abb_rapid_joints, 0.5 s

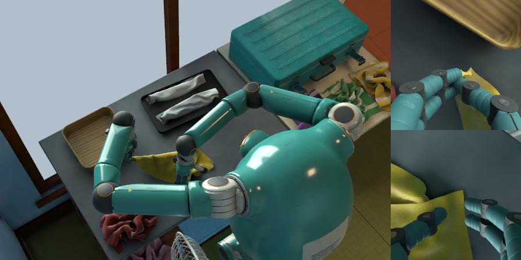R joints 90 -4 -81 79 76 -82 -24, 282 200 827, -1 2 -100, -58 81 2, 21, tips 0 -20 145, 12 19 146, -12 18 146. L joints 63 75 -59 103 -96 83 -19, 446 346 875, -1 3 -100, 49 -87 -3, 0, tips 0 5 146, 12 -1 146, -12 -3 148. Torso joints 475. Base. Camera -393 620 2466, 43 -29 -85, -53 -85 2
T_ROB_R: MoveAbsJ [90.5,-3.7,-81.1,79.3,76.4,-82.4,-24.4], vmax, fine, tool0;
T_ROB_R: g_MoveTo 21.1;
T_ROB_R: Set_thumb [0.0,-19.6,145.1];
T_ROB_R: Set_index [11.5,18.6,146.1];
T_ROB_R: Set_middle [-11.5,18.4,146.4];
T_ROB_L: MoveAbsJ [63.4,75.5,-59.2,102.6,-96.2,83.1,-19.4], vmax, fine, tool0;
T_ROB_L: g_MoveTo 0.0;
T_ROB_L: Set_thumb [0.0,4.6,145.9];
T_ROB_L: Set_index [11.5,-1.0,146.3];
T_ROB_L: Set_middle [-11.5,-3.3,147.6];
Set_torso [475.5];
Set_base [0.0,0.0,0.0];

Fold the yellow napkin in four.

T_ROB_R: MoveAbsJ [89.9,-3.8,-81.5,78.6,76.0,-81.5,-26.1], vmax, fine, tool0;
T_ROB_R: g_MoveTo 21.8;
T_ROB_R: Set_thumb [0.0,-20.0,145.2];
T_ROB_R: Set_index [11.5,19.1,146.2];
T_ROB_R: Set_middle [-11.5,18.7,146.5];
T_ROB_L: MoveAbsJ [63.4,75.4,-59.2,102.6,-96.2,83.1,-19.5], vmax, fine, tool0;
T_ROB_L: Set_thumb [0.0,-21.6,129.5];
T_ROB_L: Set_index [11.5,18.2,135.2];
T_ROB_L: Set_middle [-11.5,19.5,134.8];
Set_base [-0.1,-0.1,0.0];
